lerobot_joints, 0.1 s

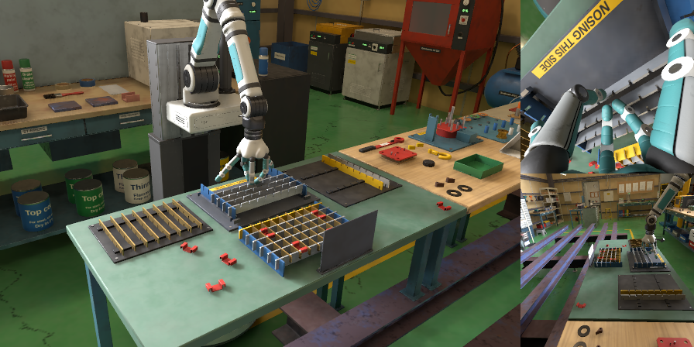R joints 6 22 126 -1 31 -5, 477 -48 62, 1 -2 -100, 100 -1 1, 16, tips 0 -16 146, 110 -36 131, 9 13 147, -9 13 147, -111 -36 131. Torso joints 721. Base. Camera 1586 -851 703, -73 55 -41, 59 81 3
{"j1.pos": 6.2, "j2.pos": 21.8, "j3.pos": 126.0, "j4.pos": -1.5, "j5.pos": 31.4, "j6.pos": -4.6, "grip.pos": 10, "thumb_x.pos": 0.0, "thumb_y.pos": -15.8, "thumb_z.pos": 146.2, "index_x.pos": 110.4, "index_y.pos": -35.7, "index_z.pos": 131.1, "middle_x.pos": 9.4, "middle_y.pos": 12.9, "middle_z.pos": 146.9, "ring_x.pos": -9.3, "ring_y.pos": 12.5, "ring_z.pos": 146.6, "little_x.pos": -110.8, "little_y.pos": -36.0, "little_z.pos": 130.9, "t1.pos": 721.0, "forward.pos": 0.0, "left.pos": 0.0, "turn_left.pos": 0.0}

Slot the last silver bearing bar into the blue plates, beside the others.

{"j1.pos": 3.5, "j2.pos": 20.0, "j3.pos": 125.3, "j4.pos": -1.0, "j5.pos": 34.5, "j6.pos": 2.1, "grip.pos": 10, "thumb_x.pos": 0.0, "thumb_y.pos": -16.4, "thumb_z.pos": 146.4, "index_x.pos": 112.4, "index_y.pos": -36.3, "index_z.pos": 129.2, "middle_x.pos": 9.7, "middle_y.pos": 13.1, "middle_z.pos": 147.1, "ring_x.pos": -10.0, "ring_y.pos": 13.0, "ring_z.pos": 147.0, "little_x.pos": -112.8, "little_y.pos": -36.3, "little_z.pos": 128.8, "t1.pos": 720.9, "forward.pos": 0.0, "left.pos": 0.0, "turn_left.pos": 0.0}
